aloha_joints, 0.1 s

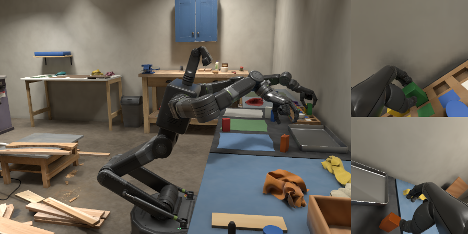R joints 129 65 -89 114 -124 92 -106, 579 -360 138, 22 -13 -97, 83 -49 26, 52, tips 15 13 124, 23 81 126, 6 80 125, -10 40 66, -21 39 60. L joints 116 28 -89 50 74 -50 25, 827 237 86, 25 -3 -97, -97 5 -25, 19, tips 15 -28 124, 23 -63 125, 6 -62 125, -10 -43 56, -22 -42 51. Torso joints 104. Base. Camera 320 -1647 459, -17 96 -24, 99 17 -2
[2.018, 0.484, -1.553, 0.867, 1.286, -0.871, 0.440, 0.20, 0.015, -0.028, 0.124, 0.023, -0.063, 0.125, 0.006, -0.062, 0.125, -0.010, -0.043, 0.056, -0.022, -0.042, 0.051, 2.249, 1.133, -1.556, 1.990, -2.172, 1.614, -1.859, 0.54, 0.015, 0.013, 0.124, 0.023, 0.081, 0.126, 0.006, 0.080, 0.125, -0.010, 0.040, 0.066, -0.021, 0.039, 0.060, 0.104, 0.000, 0.000, 0.000]

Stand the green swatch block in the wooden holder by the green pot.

[2.009, 0.486, -1.553, 0.872, 1.280, -0.864, 0.445, 0.05, 0.017, -0.051, 0.117, 0.022, -0.052, 0.122, 0.006, -0.052, 0.121, -0.010, -0.043, 0.056, -0.021, -0.042, 0.051, 2.249, 1.133, -1.556, 1.990, -2.172, 1.614, -1.859, 0.55, 0.015, 0.013, 0.124, 0.023, 0.081, 0.125, 0.006, 0.080, 0.125, -0.010, 0.040, 0.066, -0.021, 0.039, 0.060, 0.104, 0.000, 0.000, 0.000]
